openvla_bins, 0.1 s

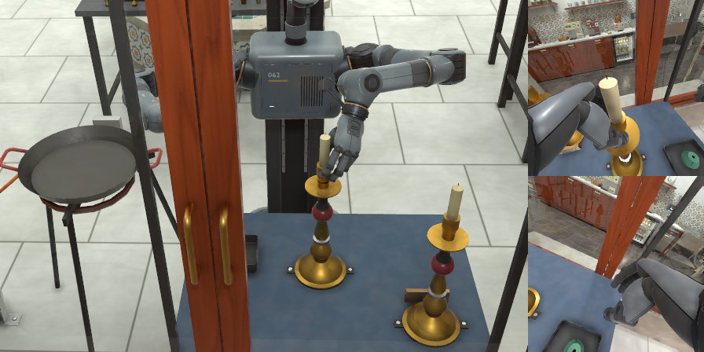R -135 68 1625, 28 78 56, -10 61 -79, 40, tips 17 18 124, 26 75 125, 6 75 125, -13 41 67. L 146 -21 1581, -44 73 52, -8 -61 79, 40, tips 17 -18 124, 26 -74 124, 6 -75 124, -13 -40 66. Base. Camera 1314, -3 -79 -61

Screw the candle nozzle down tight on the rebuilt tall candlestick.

128 128 128 128 128 128 107 128 128 128 128 128 128 128 128 128 128 128 128 128 128 128 127 97 104 105 128 128 128 128 128 128 128 128 128 128 128 128 128 128 128
